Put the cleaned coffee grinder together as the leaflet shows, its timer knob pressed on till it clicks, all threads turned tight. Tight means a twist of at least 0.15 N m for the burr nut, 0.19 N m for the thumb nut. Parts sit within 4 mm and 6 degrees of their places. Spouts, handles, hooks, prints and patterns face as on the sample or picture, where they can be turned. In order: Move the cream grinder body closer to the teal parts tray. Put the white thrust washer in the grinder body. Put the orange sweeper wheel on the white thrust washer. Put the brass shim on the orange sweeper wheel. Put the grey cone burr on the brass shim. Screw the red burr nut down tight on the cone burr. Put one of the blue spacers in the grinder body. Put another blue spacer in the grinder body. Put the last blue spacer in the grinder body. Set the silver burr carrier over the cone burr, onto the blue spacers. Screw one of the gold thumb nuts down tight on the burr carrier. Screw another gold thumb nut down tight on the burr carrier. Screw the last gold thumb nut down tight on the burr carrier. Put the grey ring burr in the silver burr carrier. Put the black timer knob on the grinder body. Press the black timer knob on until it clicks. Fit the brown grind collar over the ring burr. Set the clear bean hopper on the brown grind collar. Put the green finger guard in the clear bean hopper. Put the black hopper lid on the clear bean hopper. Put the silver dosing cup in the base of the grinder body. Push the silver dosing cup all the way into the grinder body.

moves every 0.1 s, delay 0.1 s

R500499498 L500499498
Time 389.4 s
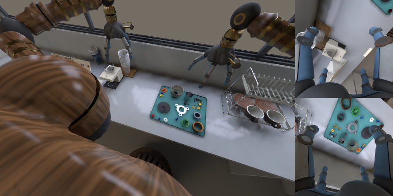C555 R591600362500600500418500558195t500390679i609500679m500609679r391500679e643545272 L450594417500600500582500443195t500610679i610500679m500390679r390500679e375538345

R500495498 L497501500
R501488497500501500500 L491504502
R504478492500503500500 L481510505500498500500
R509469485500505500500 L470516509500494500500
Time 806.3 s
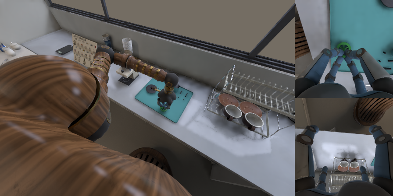C555 R643582229500600500470500595195t500390679i609500679m500609679r391500679e637541130 L535669350500600500473500596008t500513678i514500678m499486679r486501678e437580382

L498487500
L499486500
L499487499
L499492499
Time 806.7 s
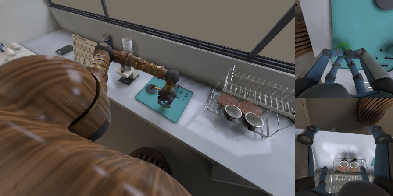C555 R643582229500600500470500595195t500390679i609500679m500609679r391500679e637541130 L535663350500600500473500596008t500513678i514500678m499486679r486501678e437577383

hold
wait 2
Li487501493m501515492
L498496500
L497489501e499491501
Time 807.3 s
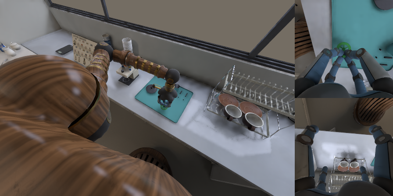C555 R643582229500600500470500595195t500390679i609500679m500609679r391500679e637541130 L534663350500600500473500596008t500513678i514500678m500486679r486501678e437577383

L493480507e492483501
L487472515
L480468522
L475467529
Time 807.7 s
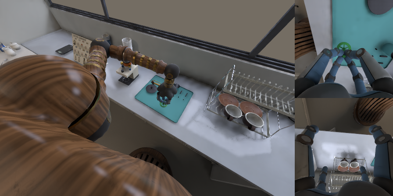C555 R643581229500600500470500595195t500390679i609500679m500609679r391500679e637541130 L531652355500600500473500596008t500514678i514500678m500486679r486501678e429568382

L471470532
L471473534e466481490
L471474535e469480488
L470475535e470482487
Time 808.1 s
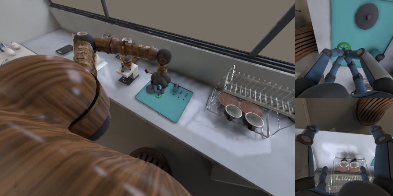C555 R644582229500600500470500595195t500390679i609500679m500609679r391500679e637541130 L519640370500600500473500596008t500514678i514500678m500486679r486501678e413560377

L469476535
L470475535
L470475536
L470476535e481485488
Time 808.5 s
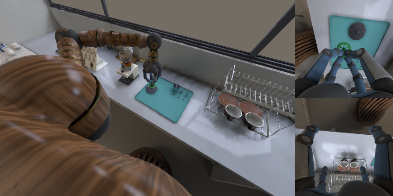C555 R644581229500600500470500595195t500390679i609500679m500609679r391500679e637541130 L506628386500600500473500596008t500514678i514500678m500486679r486501678e401554370

L470476535
L470475535
L470476535e488491491
L470476535e491487492
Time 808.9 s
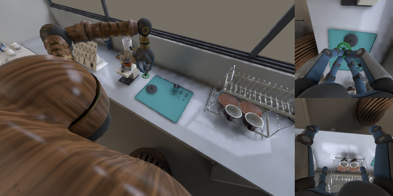C555 R644582230500600500470500595195t500390679i609500679m500609679r391500679e637541130 L493618402500600500473500596008t500514678i514500678m500486679r486501678e394549365

L470475535e494488494
L471475535e495491495
L471476534i487502492m502515492r514498492e497490496
L470475534e500489498
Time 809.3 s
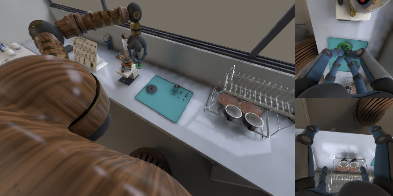C555 R644582229500600500470500595195t500390679i609500679m500609679r391500679e638541130 L480607418500600499474501596008t500514678i514500678m500486679r486501678e391544362

L470475535e503489500
L470476535e504492501
L470479536e506494503
L469484537e508494504
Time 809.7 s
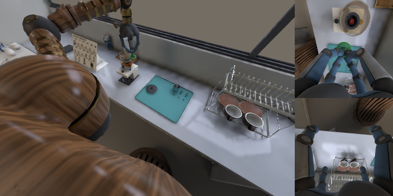C555 R644582229500600500470500595195t500390679i609500679m500609679r391500679e638541130 L467596434501600499473501596008t500514678i514500678m500486679r486500678e392540362

L470498535e508501506
L473516531e507509507
L480528524e504516506
L489532513e501519504
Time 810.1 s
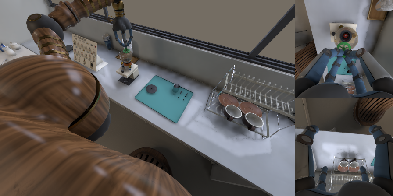C555 R644582229500600500470500595195t500390679i609500679m500609679r391500679e638541130 L454599449501600499473501596008t500514678i514500678m500486679r486500678e395544365

L496528504e499513501
L499518499e499508500
L500507498
hold
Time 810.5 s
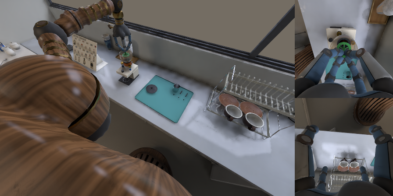C555 R644581229500600500470500595195t500390679i609500679m500609679r391500679e638541129 L452609451500600500473500596008t500514678i514500678m500486679r486500678e394548365

hold
hold
hold
hold
L501499498
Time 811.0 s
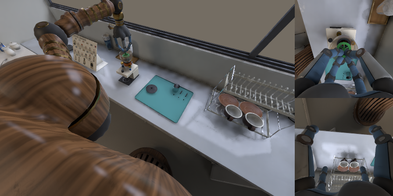C555 R644582229500600500470500595195t500390679i609500679m500609679r391500679e638541130 L452609451500600500473500596008t500514678i514500678m500486679r486500678e394548365

hold
hold
L500498498
Lm500515491r514499492
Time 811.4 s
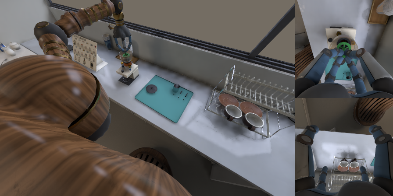C555 R644582229500600500470500595195t500390679i609500679m500609679r391500679e638541130 L453609451500600500473500596008t500514678i514500678m500486679r486500678e394548365

hold
L499501499
L499503498
L499504498
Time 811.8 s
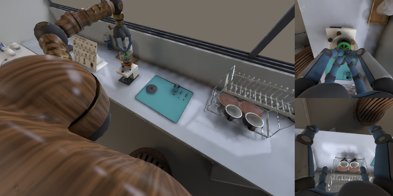C555 R644582229500600500470500595195t500390679i609500679m500609679r391500679e638541130 L452610451500600500473500596008t500514678i514500678m500486679r486501678e394548365

L499504499
L500504499
L500504499
L500504499
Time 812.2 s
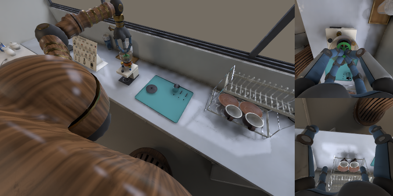C555 R644582229500600500470500595195t500390679i609500679m500609679r391500679e638541130 L452612451500600500473500596008t500514678i514500678m500486679r486501678e394550365

L500504498
L500504498
L499505499
L499505499
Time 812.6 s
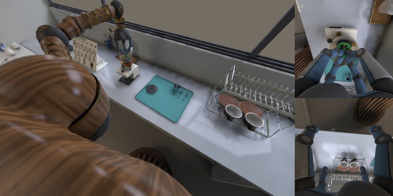C555 R644582229500600500470500595195t500390679i609500679m500609679r391500679e638541130 L452615451500600500473500596008t500514678i514500678m500486679r486501678e393551365

L500504499
L500503499
L500504499
L500504498
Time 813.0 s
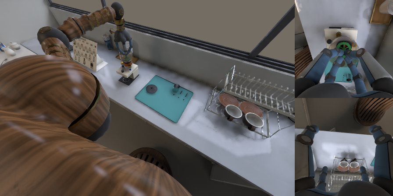C555 R644582229500600500470500595195t500390679i609500679m500609679r391500679e638541130 L452617451500600500473500596008t500514678i514500678m500486679r486501678e393553365

L500504498
L499504499
L499504499
L500504499
